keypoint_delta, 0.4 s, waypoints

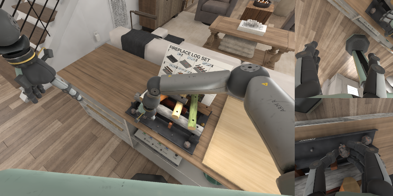R -11 663 375, -13 97 22, -80 -23 55, 27, tips 0 -21 145, 23 17 146, 0 23 147, -23 15 146. L -314 351 274, 0 100 0, 100 0 -8, 126, tips 0 76 145, 23 -74 147, 0 -74 147, -23 -74 147. Base. Camera 732, 0 80 60, 100 0 0

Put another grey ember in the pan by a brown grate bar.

R501511500487496507511503491t500505499i500500500m500492498r500500500 L500500500499500500500500500 B500500500
